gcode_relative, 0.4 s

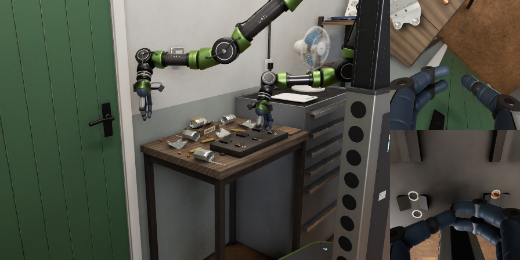R 331 149 56, -4 -10 -99, 31 -95 8, 0, tips 0 -8 129, 12 7 131, -12 4 130. L 494 680 183, 0 0 -100, -77 64 0, 17, tips 0 17 146, 12 -17 147, -12 -17 147. Base. Camera -891 1354 558, 80 -53 -28, -56 -83 -2

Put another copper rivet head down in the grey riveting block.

T1 G91 G1 X-3.0 Y37.6 Z-16.0 A-0.8 B0.3 C2.7 S0.0
T2 G91 G1 X0.0 Y0.0 Z0.0 A0.0 B0.0 C0.0 S17.4
